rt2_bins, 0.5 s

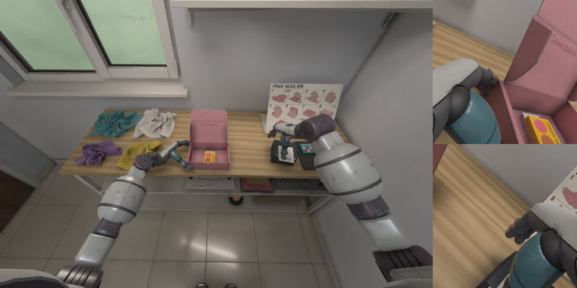R 659 -293 897, -1 1 -100, 97 22 -1, 119, tips 21 -13 152, 30 129 154, 5 130 155. L 664 148 797, 2 -89 -46, -100 -2 0, 119, tips 21 20 147, 30 -136 150, 6 -131 154. Base. Head 1 50. Camera 142 1 1514, 64 1 -77, 2 -100 0

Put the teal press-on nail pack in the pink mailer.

0 151 66 132 128 128 55 0 128 128 128 128 128 128 128 128 128 128 128 128 128 128 128 1 128 128 128 128 128 128 128 128 128 128 128 128 128 128
